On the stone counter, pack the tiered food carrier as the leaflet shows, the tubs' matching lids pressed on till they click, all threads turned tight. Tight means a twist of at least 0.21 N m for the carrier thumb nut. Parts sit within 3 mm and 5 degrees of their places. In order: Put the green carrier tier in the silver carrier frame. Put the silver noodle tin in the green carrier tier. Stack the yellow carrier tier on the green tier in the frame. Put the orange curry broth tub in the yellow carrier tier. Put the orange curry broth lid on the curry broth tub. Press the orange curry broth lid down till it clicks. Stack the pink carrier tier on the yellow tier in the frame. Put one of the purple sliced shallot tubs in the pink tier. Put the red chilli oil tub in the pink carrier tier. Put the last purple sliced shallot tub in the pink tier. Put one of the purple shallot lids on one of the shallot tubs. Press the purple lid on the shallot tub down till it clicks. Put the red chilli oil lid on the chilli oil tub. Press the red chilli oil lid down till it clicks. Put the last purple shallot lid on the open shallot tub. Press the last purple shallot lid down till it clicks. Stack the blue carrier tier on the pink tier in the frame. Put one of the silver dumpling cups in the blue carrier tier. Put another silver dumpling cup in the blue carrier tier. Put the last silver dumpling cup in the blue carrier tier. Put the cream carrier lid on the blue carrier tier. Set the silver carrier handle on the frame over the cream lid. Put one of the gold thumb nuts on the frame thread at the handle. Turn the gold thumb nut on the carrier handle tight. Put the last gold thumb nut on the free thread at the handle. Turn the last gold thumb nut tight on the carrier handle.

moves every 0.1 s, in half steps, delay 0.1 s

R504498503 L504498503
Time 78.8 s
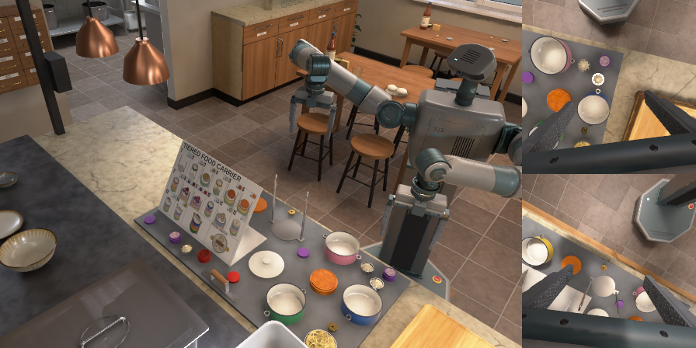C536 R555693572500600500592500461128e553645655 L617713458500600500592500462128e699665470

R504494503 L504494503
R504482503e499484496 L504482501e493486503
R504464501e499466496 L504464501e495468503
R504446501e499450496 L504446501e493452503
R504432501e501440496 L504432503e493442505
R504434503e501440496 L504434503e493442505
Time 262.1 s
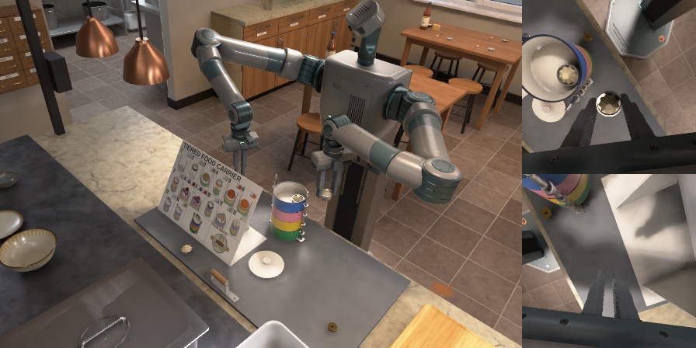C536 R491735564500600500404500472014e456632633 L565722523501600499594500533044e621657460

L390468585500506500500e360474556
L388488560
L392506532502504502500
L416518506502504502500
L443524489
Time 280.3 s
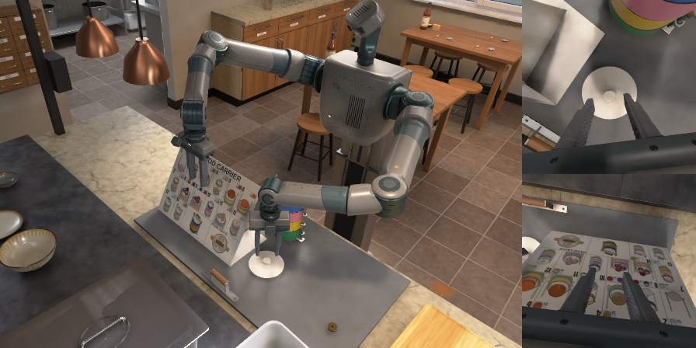C536 R456718529500600500428500569049e464627611 L517760486500600500600500503054e600679470

R504498501 L504498499
hold
hold
R504498501
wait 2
L502514500
L502532500
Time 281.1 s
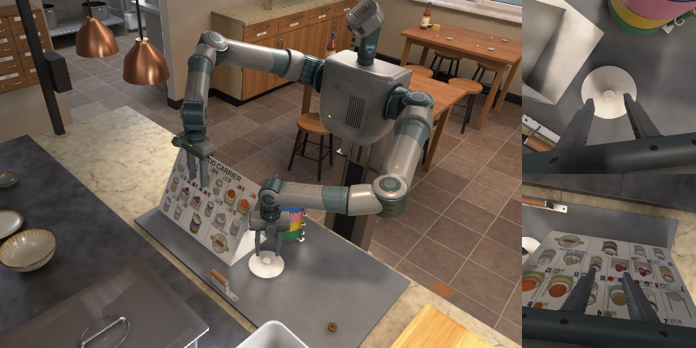C536 R456718528500600500428500569049e464627611 L517760486500600500600500503054e600679470

L502544500
L502542500500502500500
L502534500
L502526500
L502516502
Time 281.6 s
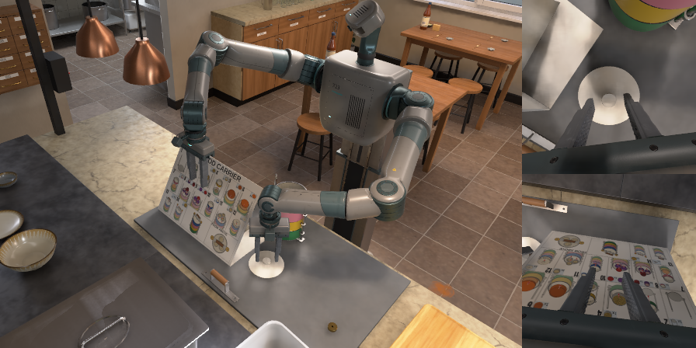C536 R456718528500600500428500569049e464627611 L517768485500600500600500502054e600683471

hold
L502502500
hold
L502498500500500500466
hold
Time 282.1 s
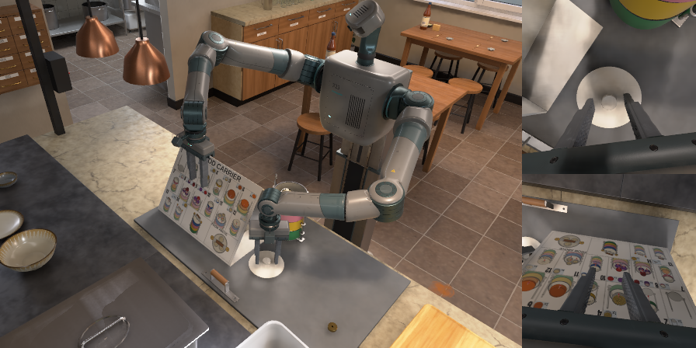C536 R456718528500600500428500569049e464627611 L517770485500600500600500502054e599685471

hold
L502498502
hold
hold
L502498502500500500490
hold
hold
L502498502
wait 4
L506478501
L512456502
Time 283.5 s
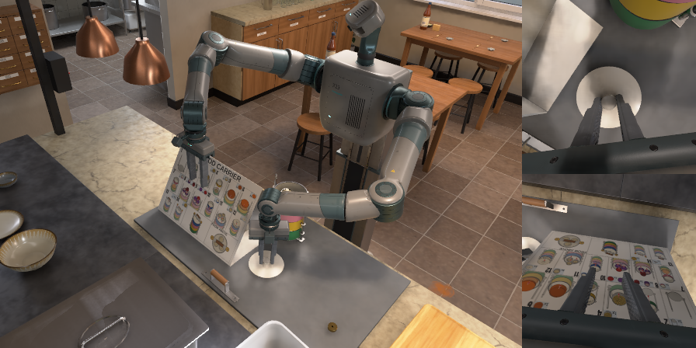C536 R456718528500600500428500569049e464627611 L517770485500600500600500502026e599685471

L518432501500500502500
L526416502501500504500
L532400505
L533388509e528438478
L530378515502500498500
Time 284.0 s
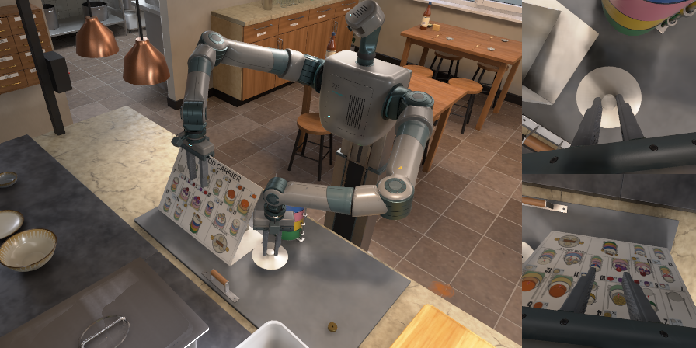C536 R456718528500600500428500569049e464627611 L520757486498600500600502502026e604678468

L528372518501498496500
L526368526501496494500
L526368532499496492500
L528372543499496492500
L528380555499496492500
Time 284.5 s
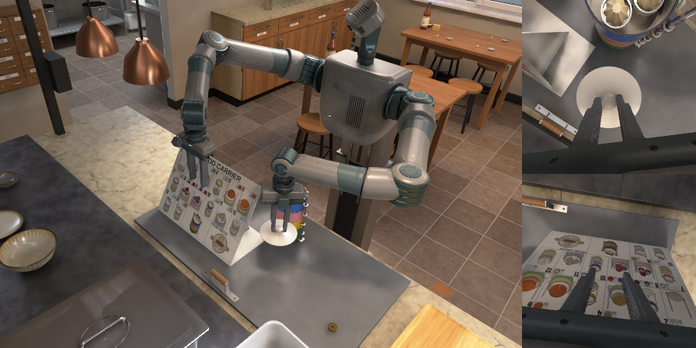C536 R456718528500600500428500569049e464627611 L526732489500600501600500504026e608664465

L530394567499496494500
L529410575499494494500
L528428583
L525442589501496496500
L524456597500496498500e467468517
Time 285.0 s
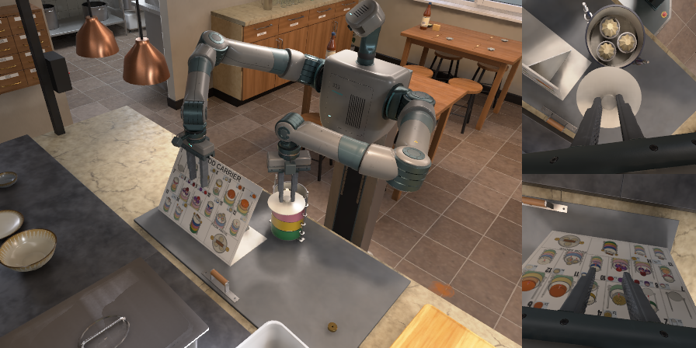C536 R456718528500600500428500569049e464627611 L531711503504600500600496507026e605652466

L523470603500496500500e467472517
L523492605499496504500
L524510599501496506500
L519522578501496508500
L516526555
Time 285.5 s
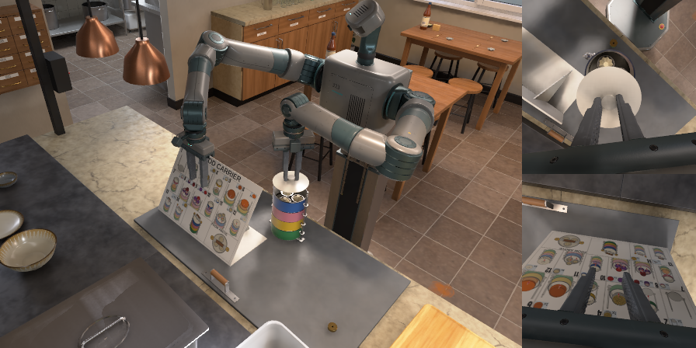C536 R456718528500600500428500569049e464627611 L536706523503600499599497510026e598646469

L510520530501500504500
L506510515502500502500
hold
hold
hold
